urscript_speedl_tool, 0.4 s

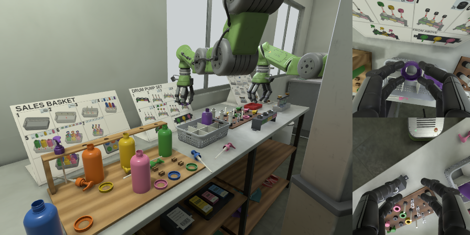R 455 237 1038, 0 100 0, -97 0 -23, 41, tips 18 -29 147, 18 28 147, -18 28 147, -18 -28 147. L 47 250 1037, 0 100 -1, 59 0 80, 28, tips 19 22 146, 18 -22 146, -18 -21 146, -18 22 146. Base. Camera 1276, 0 31 95, 100 0 0

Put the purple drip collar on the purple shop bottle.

speedl(in_tool([0.000, -0.001, 0.000, 0.00, 0.00, 0.00]), a=5) # right
rq_move(171) # right
set_thumb([0.000, 0.000, 0.000]) # right
set_index([0.000, 0.000, 0.000]) # right
set_middle([0.000, 0.000, 0.000]) # right
set_ring([0.000, 0.000, 0.000]) # right
speedl(in_tool([-0.153, 0.178, 0.023, 0.02, 0.01, 0.29]), a=5) # left
rq_move(230) # left
set_thumb([0.000, 0.000, 0.000]) # left
set_index([0.000, 0.000, 0.000]) # left
set_middle([0.000, 0.000, 0.000]) # left
set_ring([0.000, 0.000, 0.000]) # left
set_base([0.000, 0.000, 0.000])
